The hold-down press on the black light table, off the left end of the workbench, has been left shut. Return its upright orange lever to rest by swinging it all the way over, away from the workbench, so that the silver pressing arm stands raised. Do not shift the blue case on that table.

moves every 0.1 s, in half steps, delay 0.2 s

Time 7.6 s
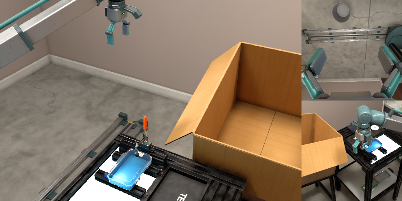C534 R465630560500600500452500412096e445582548

hold
R503504488502490496500
R508508465503476490496
R514516437505466484500
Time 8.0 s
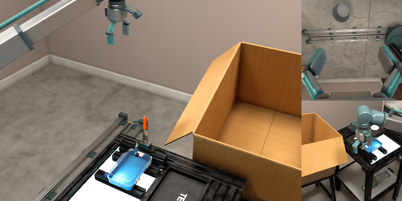C534 R465630560500600500452500412096e445582548

R518520411507460479497
R523526394507458479500
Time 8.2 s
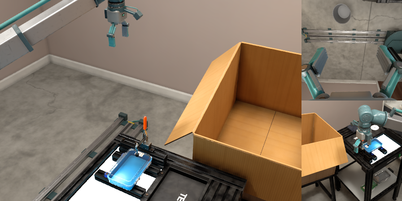C534 R466631557503600501460503409092e444583546

R522526388507458479497
R524528388505458480500
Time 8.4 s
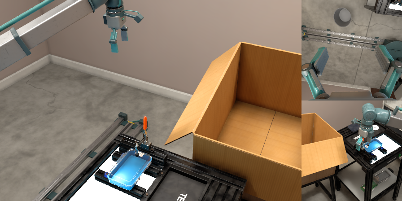C534 R468633548509599504472507404089e442585538

R522528388505458480497
R524528388504458478500
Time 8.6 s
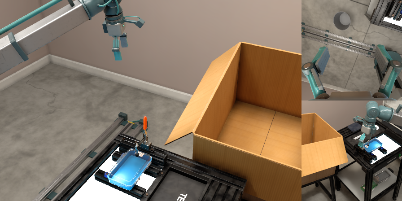C534 R470635538515599508485510402086e441588527

R524528388507458479500
R524528390507458479497
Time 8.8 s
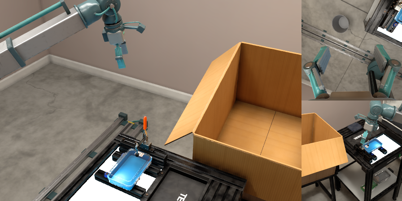C534 R472638528520597512499512401083e439591516

R524530390507458479494
R522532390505458480500
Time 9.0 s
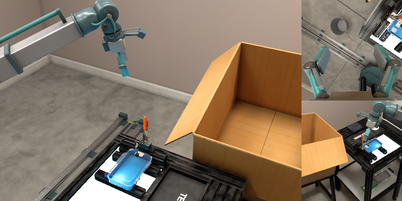C534 R474640518524596517513514402082e438594504

R522532390505458480500
R524534392505458480500
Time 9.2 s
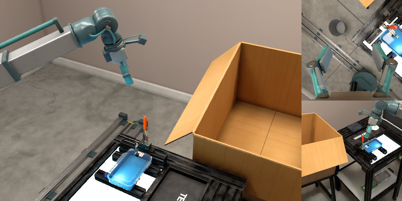C534 R476643509527594522526515405077e438597493

R527538394506458477495
R531548400506458477500
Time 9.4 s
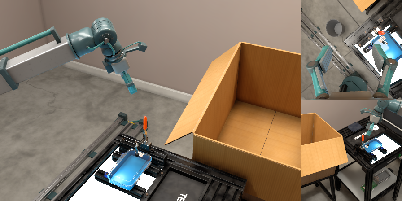C534 R478646499530591527540514409077e438601482

R534560409507458479497
R536572435505458480500
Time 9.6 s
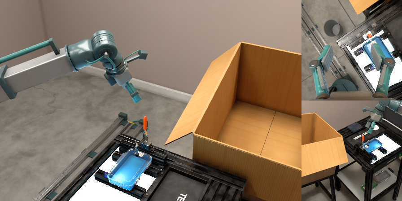C534 R481649489532589533552513416072e439606470

R534578470505460480500
R528576500505460480500
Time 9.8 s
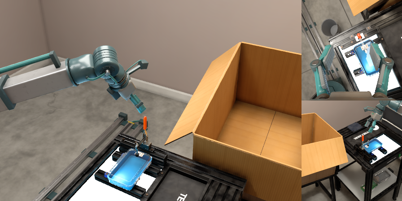C534 R484655481533586539563511424070e440611460

R523566520507458479500
R520552527505462482500
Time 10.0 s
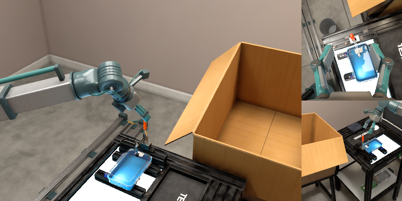C534 R487662479533583545573508432070e443619454

R514538525503470486497
R509524519501482492500
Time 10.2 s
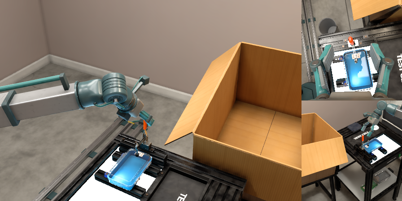C534 R488667480532581549580505440070e446626452

R505512510502492496500
R502504504
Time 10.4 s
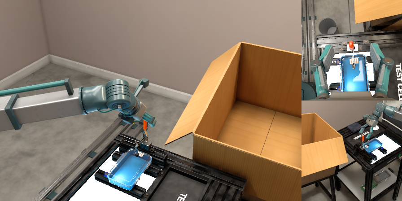C534 R490671483530578554587501450068e448630452

hold
hold
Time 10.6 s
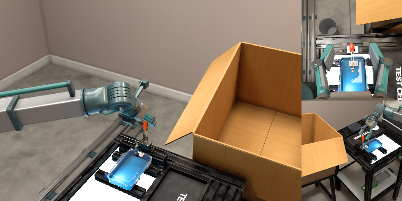C534 R491672484530578555588500452067e449632452

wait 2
R502510506500500500482
R505520512500500500460
R507526514
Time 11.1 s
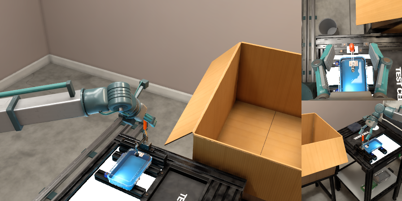C534 R491672484530578555588500452067e449632452

R507524512
hold
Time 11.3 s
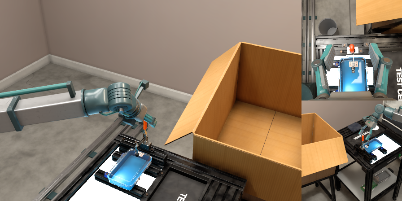C534 R491673485530578555588500452064e449633453

hold
hold
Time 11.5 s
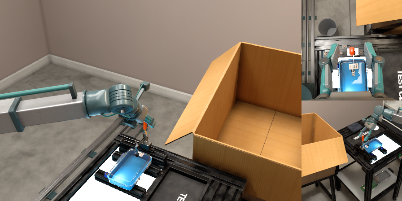C534 R492676486530578555588500452042e450635454

R500500500500500500473
hold
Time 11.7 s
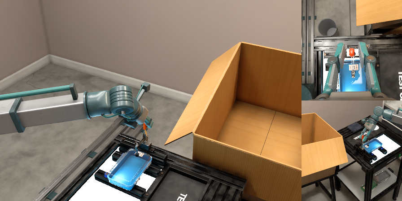C534 R492677487530578555588500452027e450636454

hold
hold
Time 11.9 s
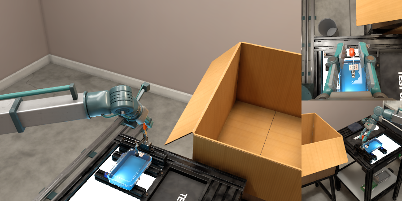C534 R492676486530578555588500452026e450636454

R500500500
hold
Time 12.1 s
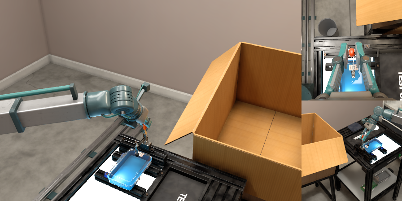C534 R492677486530578555588500452009e450636454

R502500504496500502500
R505502510486500507500
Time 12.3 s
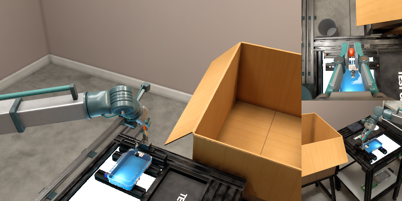C534 R492677486530578555588500452009e450636454

R509504517477500514500
R514506525467500518500
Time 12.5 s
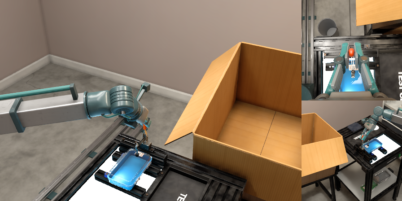C534 R492677487530578555588500452009e450636454

R516508529463500521500
R516512531459500521500
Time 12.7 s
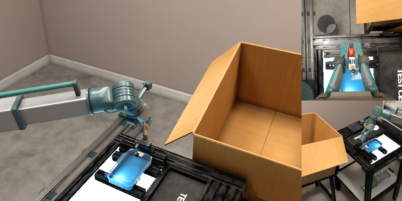C534 R493677488527583549588500452009e453634458

R516514531460500523500
R516518529460500523500
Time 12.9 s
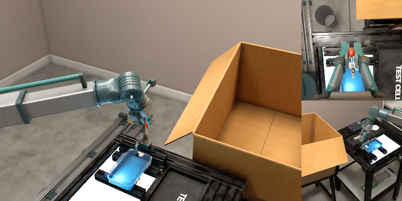C534 R494677490522589539587500452009e457631465

R514520527462500523500
R514522527462498523500
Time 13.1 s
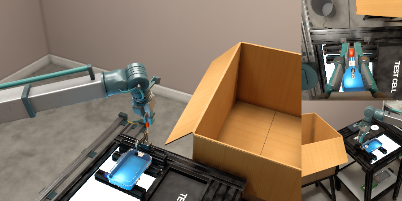C534 R495678493515595527587500451009e462628474

R514526525462498523500
R512528523462500523500
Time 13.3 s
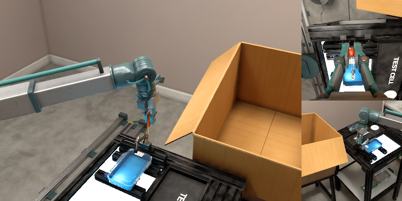C534 R497679495510598518587500451009e468628483

R512530521461500521500
R509530519463500521500
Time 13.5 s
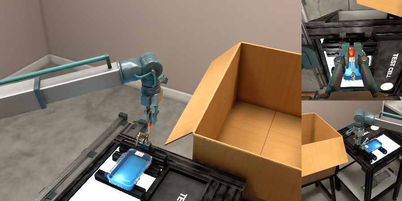C534 R498681498501600502588500452009e473628491

R507528516469500518500
R505524512475500514500
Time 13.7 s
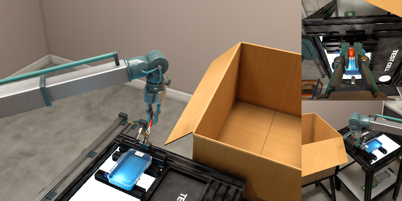C534 R499683500494599490588500452009e479631499

R502516506485500509500
R500510502492500505500
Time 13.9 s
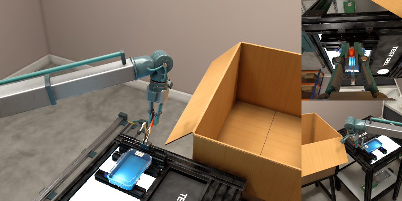C534 R500686501488597479588500452009e483634507

hold
hold
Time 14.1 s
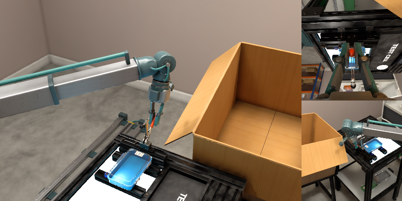C534 R500687502485595472588500452009e485636511

hold
R500500500500500500500
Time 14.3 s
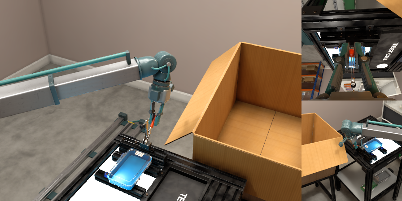C534 R501687502484595471588500452009e486636511

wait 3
R500500500500500500515
hold
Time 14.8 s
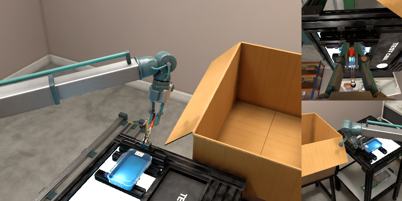C534 R501687502484594471588500452009e486636511

hold
hold
